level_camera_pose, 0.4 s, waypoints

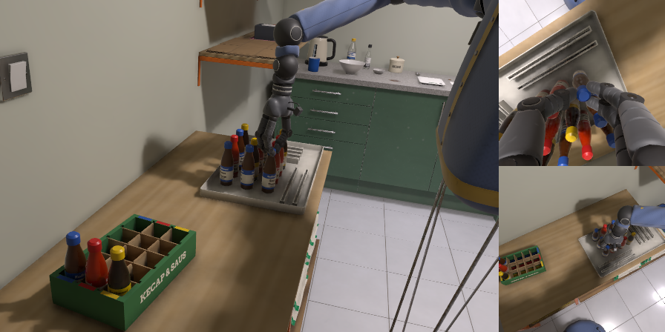R 112 504 1345, -6 100 -5, -73 -8 -68, 14, tips 0 -19 176, 15 17 178, -15 19 178. Base. Camera 663, 3 39 92, 100 -7 0
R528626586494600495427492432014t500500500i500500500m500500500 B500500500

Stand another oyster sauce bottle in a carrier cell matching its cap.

R528623586494600495427492432000t500526486i500479491m500479491
